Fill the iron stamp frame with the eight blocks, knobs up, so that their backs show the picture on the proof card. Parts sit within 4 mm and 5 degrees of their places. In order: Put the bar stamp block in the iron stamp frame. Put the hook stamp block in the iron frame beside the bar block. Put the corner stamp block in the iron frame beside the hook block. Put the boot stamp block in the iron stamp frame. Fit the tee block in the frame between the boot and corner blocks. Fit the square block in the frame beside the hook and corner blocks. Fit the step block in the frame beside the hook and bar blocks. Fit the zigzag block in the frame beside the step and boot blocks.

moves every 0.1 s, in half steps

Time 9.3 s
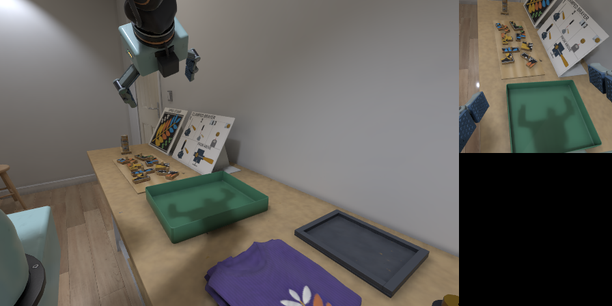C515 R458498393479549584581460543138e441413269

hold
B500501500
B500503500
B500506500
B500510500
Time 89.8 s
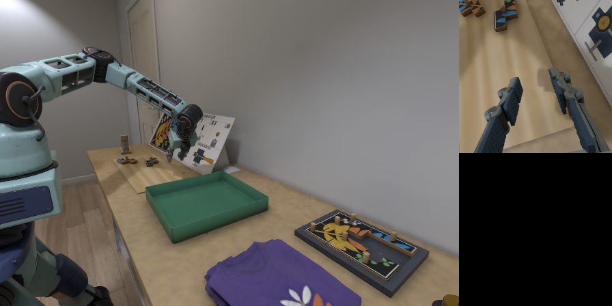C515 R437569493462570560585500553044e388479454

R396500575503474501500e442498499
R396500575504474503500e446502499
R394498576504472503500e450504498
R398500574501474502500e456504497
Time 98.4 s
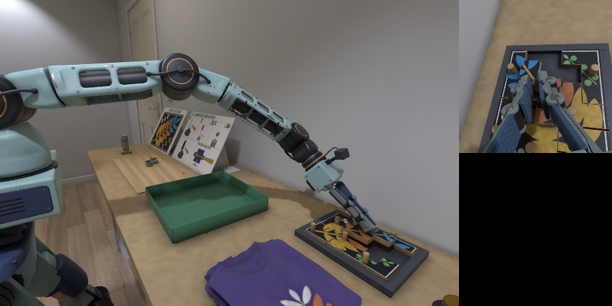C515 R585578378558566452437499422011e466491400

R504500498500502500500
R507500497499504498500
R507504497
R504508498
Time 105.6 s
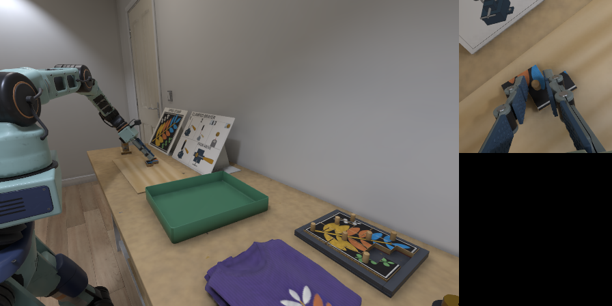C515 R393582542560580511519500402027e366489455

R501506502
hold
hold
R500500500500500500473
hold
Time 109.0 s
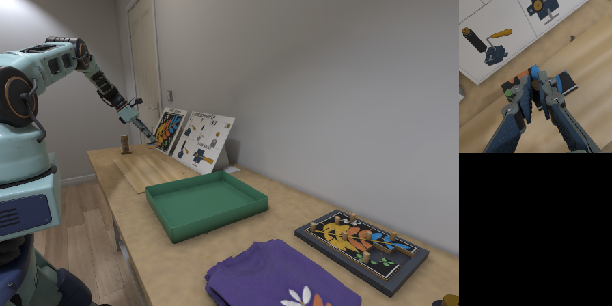C515 R403555528560579511519500402010e376472439

B500469501
R500498500 B500468501
B500465500
B500464500
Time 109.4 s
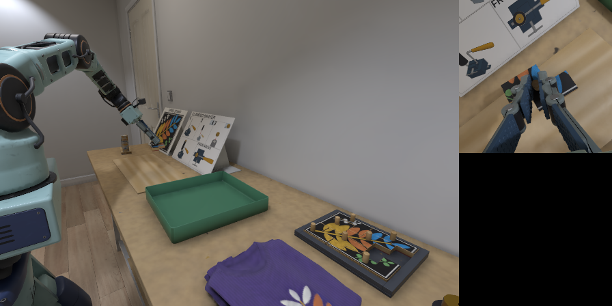C515 R412555516560579512519500402010e384472427

B500463500
B500463500
B500462500
B500460500
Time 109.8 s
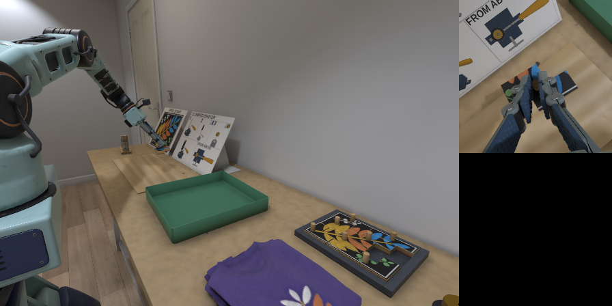C515 R421555503560579512519500402010e394472414

B500460500
B500460500
B500461501
B500461501
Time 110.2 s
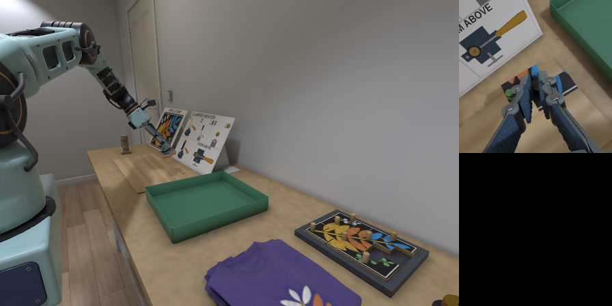C515 R430555490560579512519500402010e404472400

B500463500
B500463500
B500465500
B500466500
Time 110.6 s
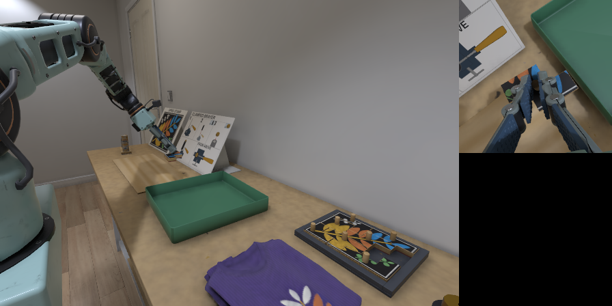C515 R439555478560579512519500402010e413472387

B500468500
B500471500
B500473500
B500475500
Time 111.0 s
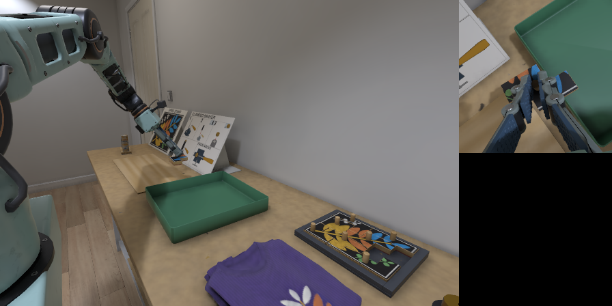C515 R447555466560579512519500402010e421472376

B500477500
B500480500
B500483501
B500485501
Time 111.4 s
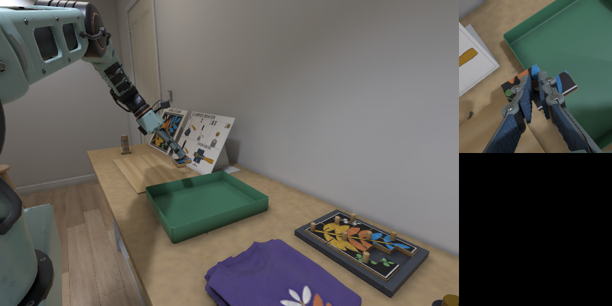C515 R452555460560579512519500402010e426472369

B500488500
B500492499
B500495500
hold
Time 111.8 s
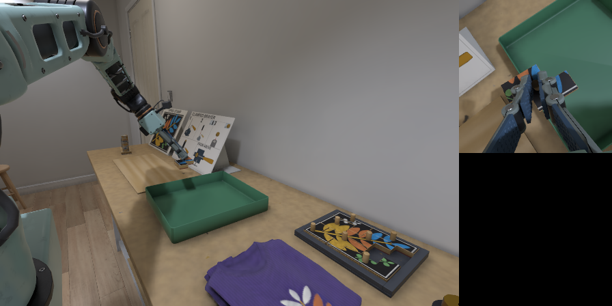C515 R454555456560579512519500402010e428472366

hold
hold
R513498494500496500500
R532492487500490500500
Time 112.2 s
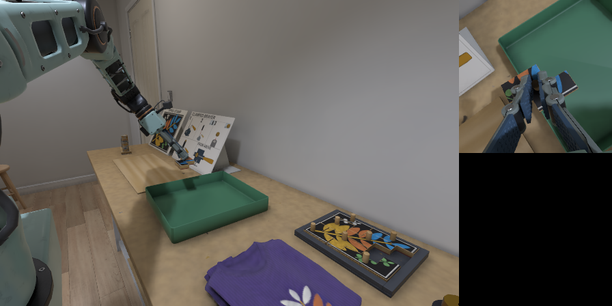C515 R456555456560579513522500402010e429471365

R560486478500482500500
R584484466500476500500
R602484453499470503500
R612486446499466503500
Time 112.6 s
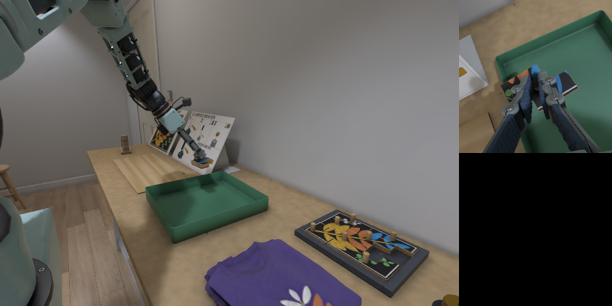C515 R475552448556579525541500409010e438452357

R618492441498464501500
R617496439498462501500e555434443
R613500439498462501500
R614504437500464500500
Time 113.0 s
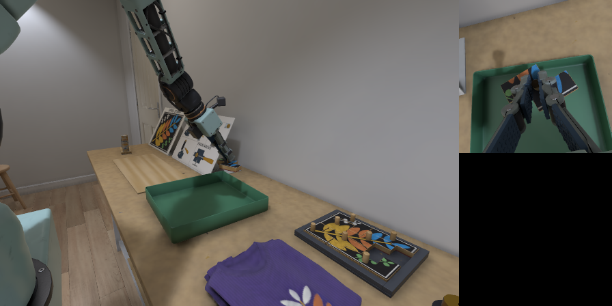C515 R497551437548579538562500422010e450437345

R613508435500464500500
R607510436499464503500
R607512431499464503500
R608514428500464500500e549502487
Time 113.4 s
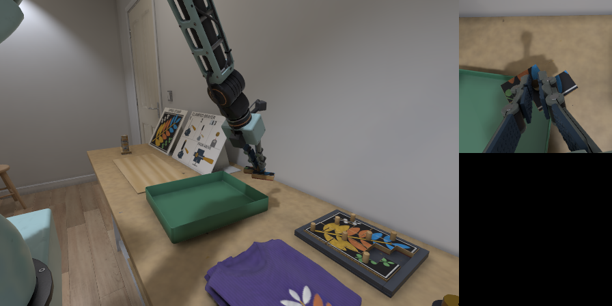C515 R524553420534580550583500444010e464433337

R603516428500464500500e550512494
R603518428500462500500
R606520425500462500500
R601520425502464499500
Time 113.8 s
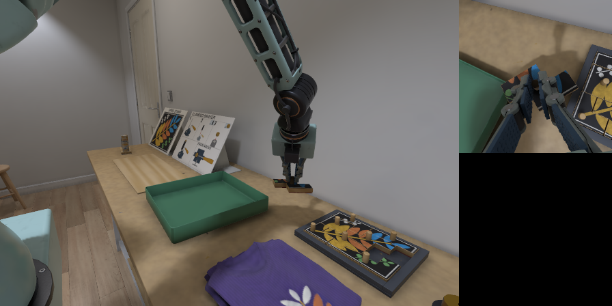C515 R547558403519580558595500470010e478437334

R597518425502464499500
R598518422500466500500
R599520419500466500500e591560481
R599520415500464500500e595572477
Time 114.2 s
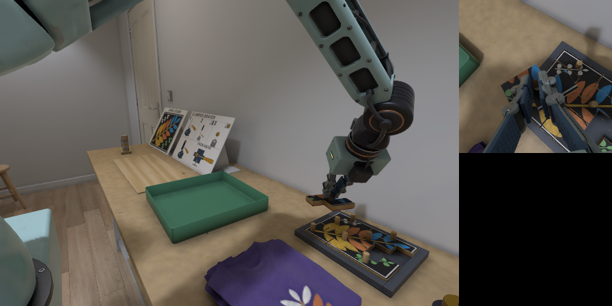C515 R565561388505580560600500493010e497447330

R596522414503464501500e594580466
R594526413502466499500
R579530424502470499500
R565532438502476499500
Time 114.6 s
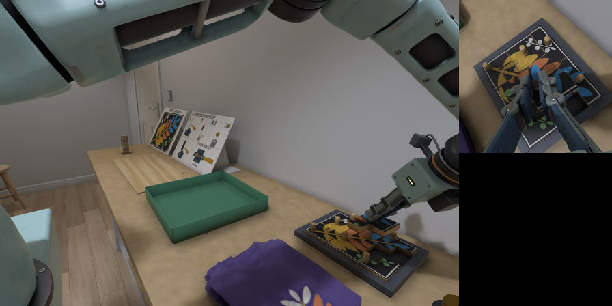C515 R586568368487579559598501521010e517466322

R544536457501484497500
R527536474501490497500
R511534490
R504530498500500500500
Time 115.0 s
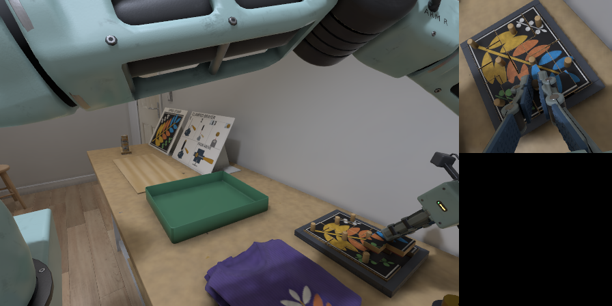C515 R591576363483579559596500528010e525478316

R501518502
hold
hold
hold
R499500498
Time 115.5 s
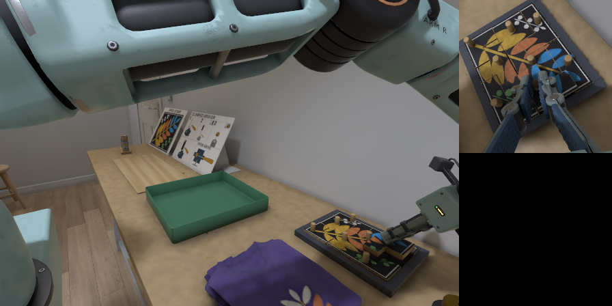C515 R591577363483579559596500527010e525480316

R498502496
R497506493
R496508495
R499510498
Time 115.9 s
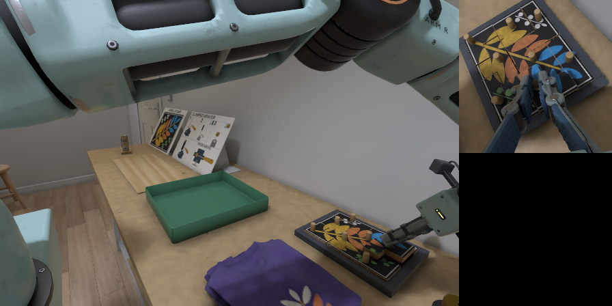C515 R590578362483579559596500527010e525479316

R500512500
R500512500
R500512500
R500510500499500498500
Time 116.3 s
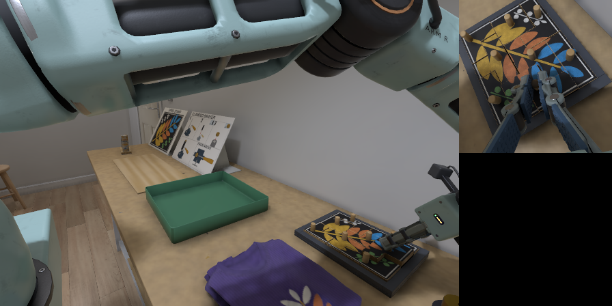C515 R590581362483579559596500528010e526481316

R500510500
R500510500
R500508500
R500506500
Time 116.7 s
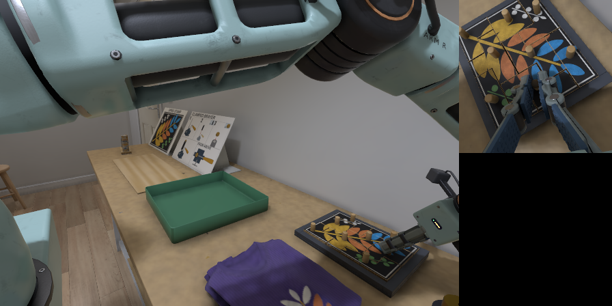C515 R590583362484580558596499528010e526482316

hold
hold
R500502500500500500513
hold
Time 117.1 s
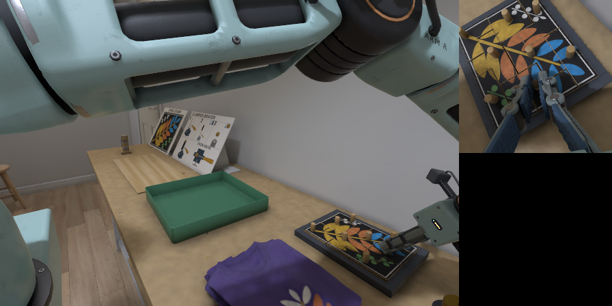C515 R590583362484579559596499527014e526482316

hold
hold
R498494501
R500480500
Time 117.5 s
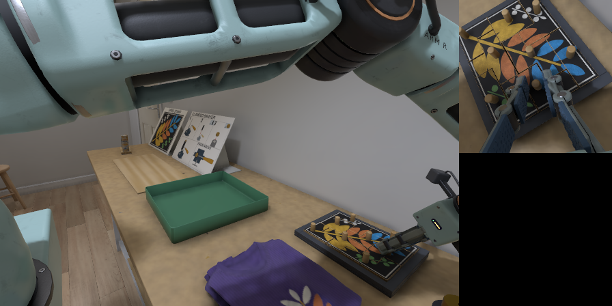C515 R590583362484579559596499527024e526482316

R497462499500502500500
R494444496500506500500
R483432493500514500536e469424510
R471424485498526501500e451398513
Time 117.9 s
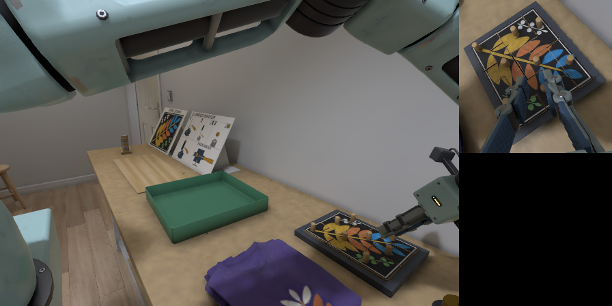C515 R588570361489579560598499520025e522471317

R461420479498536501500e435384507
R452420474501542502500e422380500
R451432472501540502500
R457446474499536503500
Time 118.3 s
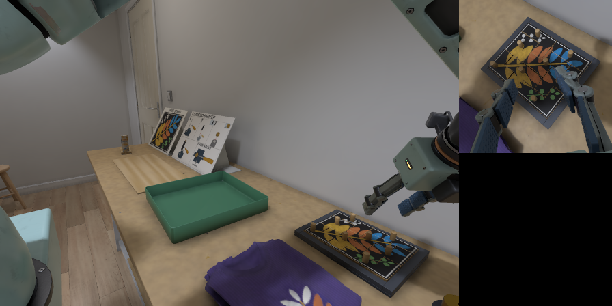C515 R578554355508579561599499489060e506446317

R464460480499530503500
R473472486498524501500
R484484490498514501500
R494494496
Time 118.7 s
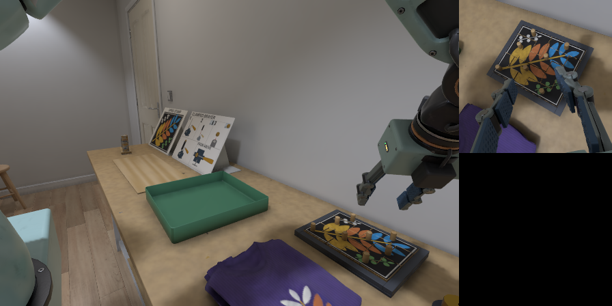C515 R573548352517579559597499474060e495435315

hold
hold
hold
hold
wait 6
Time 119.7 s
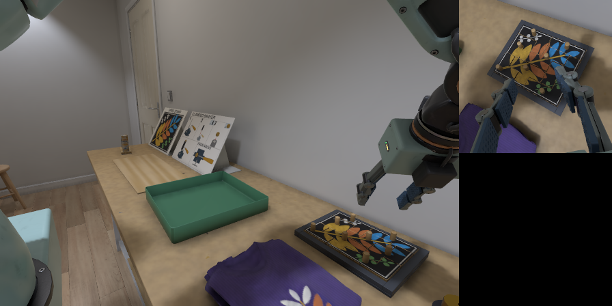C515 R573548352516580558597499474060e495435315

R500500500500502500500
hold
R500500500500500500500
hold
